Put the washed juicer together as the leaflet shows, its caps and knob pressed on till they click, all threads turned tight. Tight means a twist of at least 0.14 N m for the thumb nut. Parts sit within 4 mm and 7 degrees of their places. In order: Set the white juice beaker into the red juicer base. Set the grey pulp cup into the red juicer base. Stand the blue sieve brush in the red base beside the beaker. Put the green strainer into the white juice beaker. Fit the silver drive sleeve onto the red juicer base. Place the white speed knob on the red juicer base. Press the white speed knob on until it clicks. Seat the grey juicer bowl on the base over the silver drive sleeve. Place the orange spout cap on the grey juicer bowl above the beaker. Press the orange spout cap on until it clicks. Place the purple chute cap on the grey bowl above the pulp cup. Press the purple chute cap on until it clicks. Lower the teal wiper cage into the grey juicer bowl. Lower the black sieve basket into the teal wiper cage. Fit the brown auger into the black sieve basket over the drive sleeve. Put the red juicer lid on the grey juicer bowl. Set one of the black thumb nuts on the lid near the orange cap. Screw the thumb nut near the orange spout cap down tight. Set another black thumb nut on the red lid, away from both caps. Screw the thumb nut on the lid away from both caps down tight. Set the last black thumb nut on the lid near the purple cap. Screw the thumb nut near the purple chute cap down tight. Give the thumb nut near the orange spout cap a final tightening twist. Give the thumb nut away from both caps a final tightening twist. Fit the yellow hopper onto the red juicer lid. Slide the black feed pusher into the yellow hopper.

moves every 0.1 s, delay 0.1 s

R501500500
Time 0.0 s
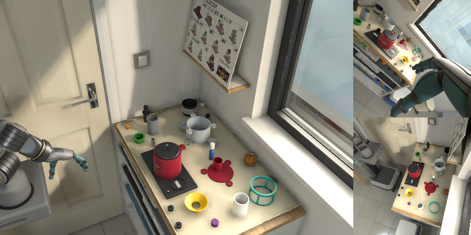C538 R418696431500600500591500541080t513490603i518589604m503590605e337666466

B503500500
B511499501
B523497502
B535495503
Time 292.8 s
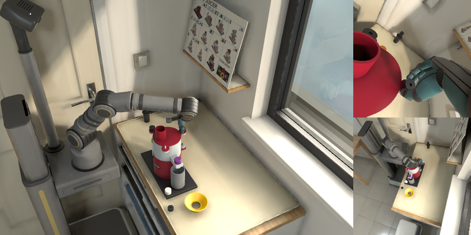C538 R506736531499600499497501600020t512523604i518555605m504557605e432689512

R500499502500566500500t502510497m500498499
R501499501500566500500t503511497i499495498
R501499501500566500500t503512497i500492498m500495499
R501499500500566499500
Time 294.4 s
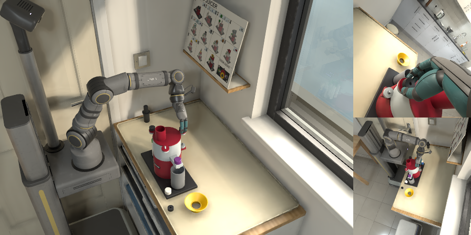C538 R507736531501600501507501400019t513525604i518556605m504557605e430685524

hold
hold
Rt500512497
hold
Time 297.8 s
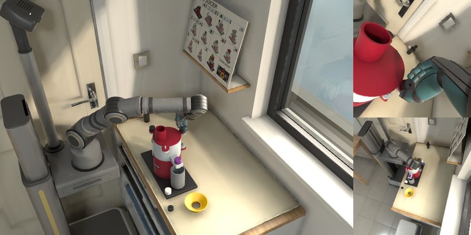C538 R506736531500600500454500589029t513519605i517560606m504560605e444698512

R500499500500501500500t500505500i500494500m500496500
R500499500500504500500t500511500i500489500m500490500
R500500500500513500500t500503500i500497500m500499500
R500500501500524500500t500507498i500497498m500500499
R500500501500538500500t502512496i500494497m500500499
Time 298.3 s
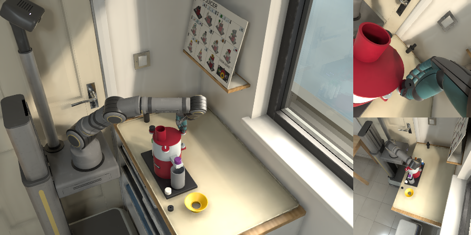C538 R506736531500600500459500591021t512522605i518555606m504555606e442697511

R500500501500548500500t502514495i500492497m500497498
R500499502500553500500t503511497i500494498m500498499
R500499502500555500500t503509498
R500499501500555500500t503511497
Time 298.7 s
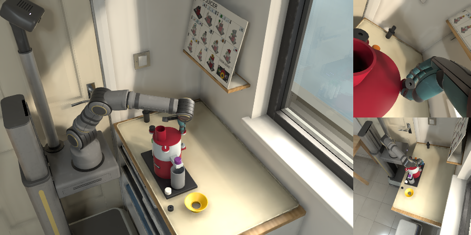C538 R506736531499600500511500599020t512523604i518555605m504556604e429687513

R500499501500556499500t503512497i499493499
R500499500500555499500
R500499500500552499500t503513497i499492498m500497500
R501499500500536500500i499491497m500496499
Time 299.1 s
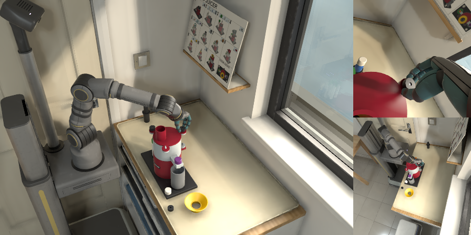C538 R506736531500600500566500575020t512523604i518556605m504557604e413679523

hold
hold
hold
hold
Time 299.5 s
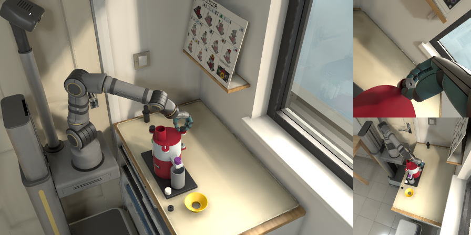C538 R506736531500600500590500543019t512524604i517555605m503556605e407678528

R500499500500499500500t502506499i500496499m500498500
R500499500500496500500t500501500i501500500m500500501
R501499500500487500500t500499500i500501500m500501500
R501500499500477500500t500499500i500501500m500502500
R502500500500465500500t500498500i499502500m500503499
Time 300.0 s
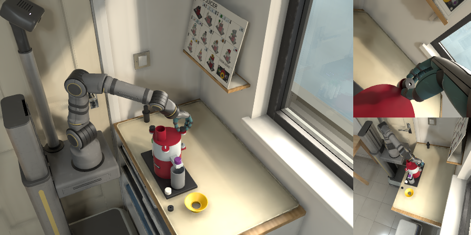C538 R506736531500600500589500546021t512523605i518557605m503557605e408678527

R501500499500460500500t500498500
R501500499500470500500m500501500
R501500499500485500500
Rt500498500i500501500
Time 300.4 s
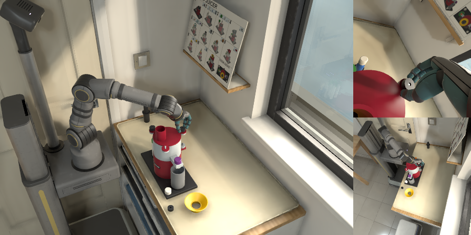C538 R506736531500600500560500580026t512520605i517559605m503560605e417680521

R500500501500499500500
Rt501499500
Rm500501500
Rt501504500i501497500m500498500
R501500500500501500500t500509500i501491500m500492500
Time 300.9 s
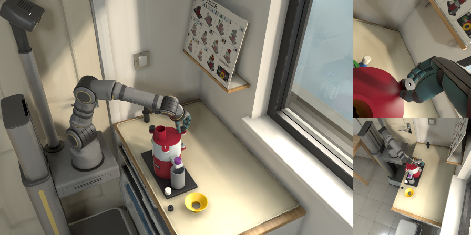C538 R506736531500600500556500583028t512519605i517560605m503560605e417680520

Rt500504500i500496500m500498500
R501500500500502500500t501510497i499494498m500498499
R501500500500505500500t502520493i499490496m500497498
R501500500500523500500t503526489i499485494m501494497
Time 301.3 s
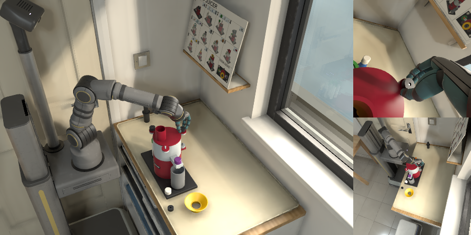C538 R506736531500600500558500582020t513523605i518556605m503556605e417680520

R501499501500540500500t502524490
R501499501500536500500t502524490i499483494m501492497
R501499501500520500500t503521493i499485495m500493498
Rt504518494i500487496
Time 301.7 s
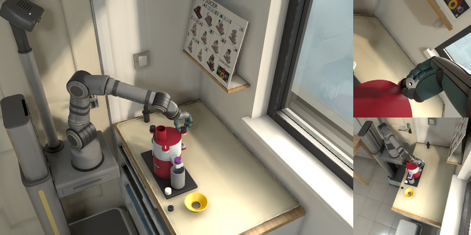C538 R506736531500600500584500554018t511525604i518555605m504556604e410678526

Rt505517495i500489497m500494499
Rt505520493i499487496m500494498
R501499500500502500500t504518494i499489496m500495498
R501499500500511500500t504519494i499488496m500494498
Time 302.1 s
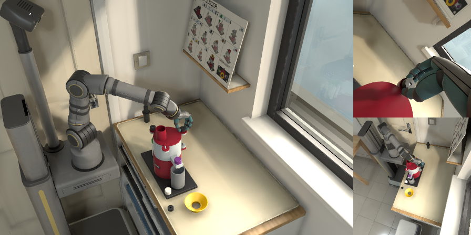C538 R506736531500600500585500552018t512524604i518555605m503556605e409678526

R501499500500522500500t504521492i499486495
R501499500500531500500t504520493i499488496
R501499500500532500500t504518494i498489496m501495498
R501499500500523499500t505517494
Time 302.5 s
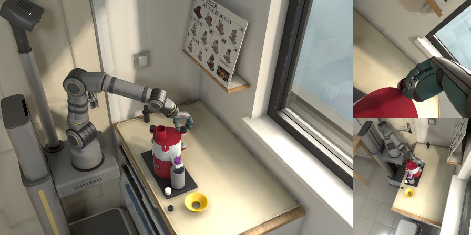C538 R506736531500600500596500527018t511524604i519554605m503556605e406677529

hold
Rt506520493i499488496m500493498
Rt507523491i499486495m500492497
Rt507525490i499484495
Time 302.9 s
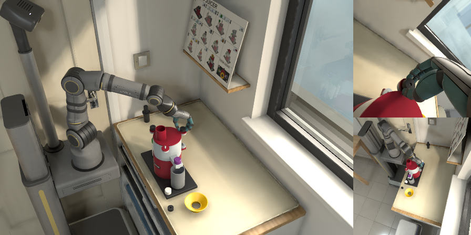C538 R507736531500600500599499513018t511524604i518554605m504556605e404677530

hold
Rt507525490
R501499499i499484494
hold
hold
